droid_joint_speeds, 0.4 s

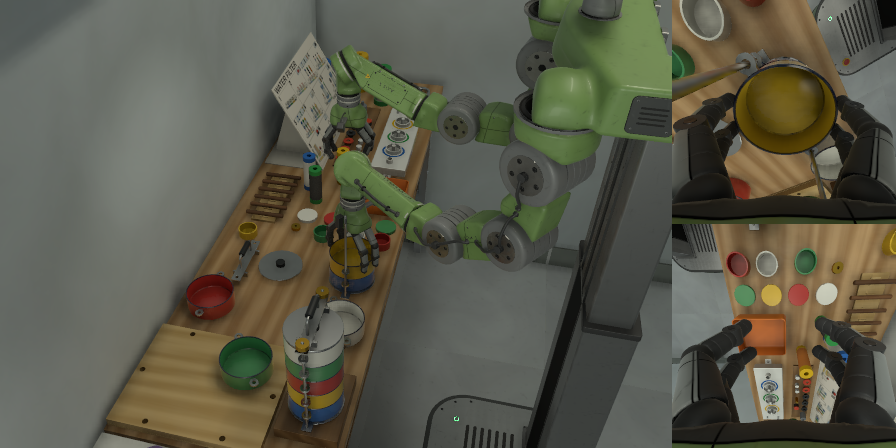R joints 15 -1 72 38 126 141 110, 532 -319 227, -1 0 -100, 100 1 -1, 70, tips 18 -43 147, 18 43 147, -18 43 146, -18 -43 146. L joints -36 8 38 50 140 118 141, 466 -85 92, 0 0 -100, -81 58 0, 109, tips 19 64 147, 18 -61 147, -18 -61 147, -18 64 147. Torso joints 830. Base. Camera 182 1158 1224, 20 -75 -63, -97 -25 -1

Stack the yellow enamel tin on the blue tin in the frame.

[-0.02, -0.16, -0.66, 0.42, 0.45, -0.68, 0.48, 0.43, 0.000, 0.000, 0.000, 0.000, 0.000, 0.000, 0.000, 0.000, 0.000, 0.000, 0.000, 0.000, 0.00, -0.13, 0.58, 0.02, -0.49, 0.77, -0.49, 0.00, 0.000, 0.025, 0.000, 0.000, -0.032, 0.000, 0.000, -0.030, 0.000, 0.000, 0.025, 0.000, -0.002, 0.000, 0.000, 0.000]
